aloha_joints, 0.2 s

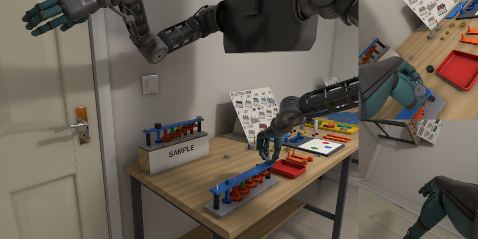R joints 63 11 -46 79 0 -80 -29, 744 -135 534, 53 -72 -44, 75 64 -15, 96, tips 15 -12 123, 21 106 124, 4 106 125, -13 107 122. L joints 17 62 -85 126 56 -39 -53, 123 130 95, -1 1 -100, 36 93 0, 26, tips 15 -26 124, 23 -67 126, 6 -68 125, -10 -40 66. Torso joints 633. Base. Camera 923 579 451, -62 -75 -23, -77 64 -2
[0.305, 1.086, -1.486, 2.196, 0.974, -0.681, -0.933, 0.27, 0.015, -0.026, 0.124, 0.023, -0.067, 0.126, 0.006, -0.068, 0.125, -0.010, -0.040, 0.066, 1.103, 0.185, -0.795, 1.384, -0.003, -1.390, -0.513, 1.00, 0.015, -0.012, 0.123, 0.021, 0.106, 0.124, 0.004, 0.106, 0.125, -0.013, 0.107, 0.122, 0.633, 0.000, 0.000, 0.000]

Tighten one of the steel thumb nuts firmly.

[0.290, 1.089, -1.486, 2.195, 0.947, -0.652, -0.917, 0.08, 0.015, -0.030, 0.124, 0.023, -0.061, 0.126, 0.006, -0.063, 0.125, -0.010, -0.040, 0.065, 1.103, 0.185, -0.796, 1.384, -0.004, -1.391, -0.513, 1.00, 0.015, -0.012, 0.123, 0.021, 0.106, 0.124, 0.004, 0.106, 0.125, -0.013, 0.107, 0.122, 0.633, 0.000, 0.000, 0.000]
